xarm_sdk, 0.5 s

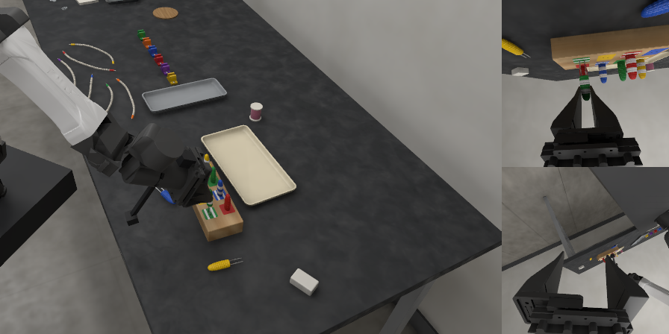R 251 -87 129, 21 69 -69, -57 66 49, 75. L 476 465 94, 56 65 -51, -74 67 3, 17. Camera 750 -98 780, -22 69 -69, 92 38 8
right.set_servo_cartesian([250.6, -87.3, 129.3, 145.0, 32.3, -159.6])
right.set_gripper_position(850)
left.set_servo_cartesian([476.4, 464.9, 93.7, 176.9, 59.5, -134.5])
left.set_gripper_position(191)

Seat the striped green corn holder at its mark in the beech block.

right.set_servo_cartesian([250.6, -87.3, 129.3, 145.0, 32.3, -159.5])
left.set_servo_cartesian([477.1, 464.6, 83.1, 176.2, 58.7, -135.2])
left.set_gripper_position(146)
